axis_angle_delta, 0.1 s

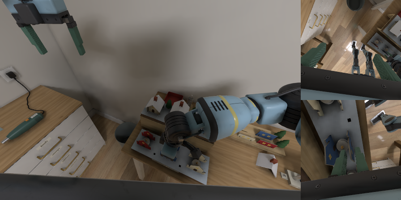R 325 -67 891, 0 0 -100, -93 38 0, 20. L 471 287 1261, 0 0 -100, 0 -100 0, 110. Base. Camera 129 4 1415, 69 3 -72, 5 -100 0

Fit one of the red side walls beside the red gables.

right position: 0.0 -0.3 2.5; rotation: -0.53 -0.76 0.37 0.1
left position: 0.0 0.0 0.0
base: 0.0 0.0 0.0
